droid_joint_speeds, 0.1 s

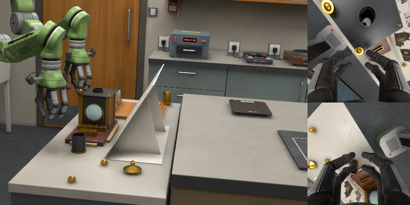R joints 32 -19 77 53 124 143 -54, 429 -412 144, 0 0 -100, -83 55 0, 14, tips 18 -15 147, 18 15 147, -18 14 146, -18 -15 147. L joints -44 16 48 52 65 -154 -105, 442 -156 181, 0 0 -100, 82 -58 0, 34, tips 18 25 147, 18 -25 146, -18 -25 147, -18 25 147. Torso joints 774. Base. Camera 863 -1706 543, -8 97 -25, 99 9 6

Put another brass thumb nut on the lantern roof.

[-0.01, 0.00, 0.00, 0.00, 0.00, 0.00, 0.00, 0.89, 0.000, 0.000, 0.000, 0.000, 0.000, 0.000, 0.000, 0.000, 0.000, 0.000, 0.000, 0.000, 0.14, -0.31, 0.81, -0.39, 0.29, -0.33, 0.64, 0.58, 0.000, 0.019, 0.000, 0.000, -0.018, 0.000, 0.000, -0.013, 0.000, 0.000, 0.013, 0.000, -0.001, 0.000, 0.000, 0.00]
